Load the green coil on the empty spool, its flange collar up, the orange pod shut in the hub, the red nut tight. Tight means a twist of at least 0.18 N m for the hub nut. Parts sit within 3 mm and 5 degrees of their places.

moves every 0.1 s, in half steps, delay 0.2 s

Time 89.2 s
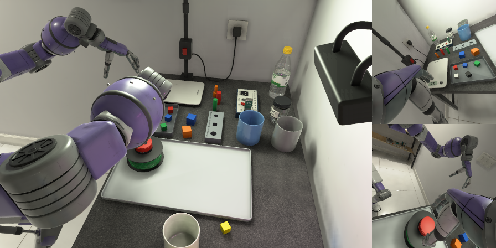C541 R458625395500600500448500586078t514500625i524593625m506593625r490540566e448569308 L436624475500600500406500467096t515512623i521394624m504394625r487393622e352615489

R494476483
R497490494
hold
hold
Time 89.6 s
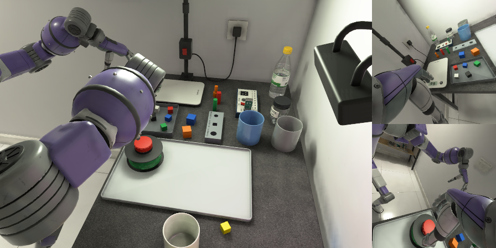C541 R456615389500600500448500586078t515500625i524593625m506593625r490540566e445566301 L436624475500600500406500467096t515512623i521394624m504394625r487393622e352615489

hold
hold
hold
hold
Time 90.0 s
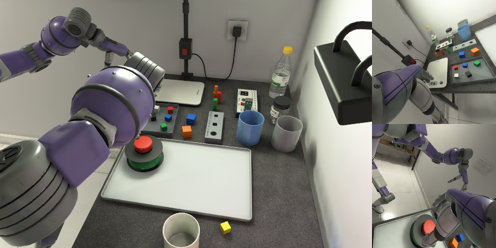C541 R456615388500600500448500586078t514500625i524593625m506593625r490540566e444565301 L436624475500600500406500467096t515512623i521394624m504394625r487393622e352615489

hold
hold
hold
hold
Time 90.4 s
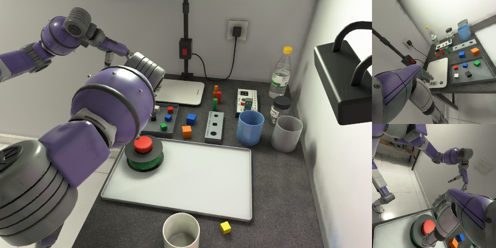C541 R456615388500600500448500586078t514500625i524593625m506593625r490540566e444565301 L436624475500600500406500467096t515512623i521394624m504394625r487393622e352615489

done
